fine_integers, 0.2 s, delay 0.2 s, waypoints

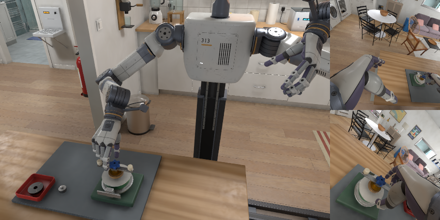R 613 -297 130, 24 1 -97, 97 1 24, 45, tips 15 5 123, 15 87 123, 7 43 74, -10 40 66, -21 39 60. L 478 176 425, 10 -73 -67, -94 -30 18, 96, tips 15 12 123, 21 -106 124, 4 -106 125, -13 -107 122, -28 -104 102. Base. Camera 1140 15 702, -82 -20 -54, -22 97 -1
61291,-29659,12955,20800,21087,2594,4533,1484,457,12349,1490,8656,12281,653,4325,7377,-982,4044,6606,-2143,3913,5965,47756,17578,42513,20127,-13575,7183,9600,1504,1196,12309,2111,-10564,12424,397,-10618,12530,-1256,-10691,12154,-2815,-10438,10222,0,0,0

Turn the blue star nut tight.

61760,-29327,12751,18564,23623,2027,3054,1589,1448,10903,1644,7650,10758,654,4323,7384,-987,4022,6552,-2101,3873,5821,47775,17581,42501,20129,-13573,7182,9600,1502,1195,12310,2112,-10563,12425,397,-10616,12531,-1257,-10692,12153,-2815,-10437,10222,-1,20,-2
